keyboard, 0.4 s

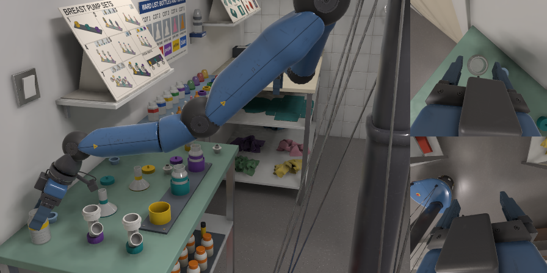R 318 529 1803, 0 100 0, 30 0 95, 94. L -448 592 902, -55 83 -12, -22 0 98, 70. Base. Camera 1485, -1 39 92, 100 2 0

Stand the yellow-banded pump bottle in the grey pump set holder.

L> a3 f12 x28
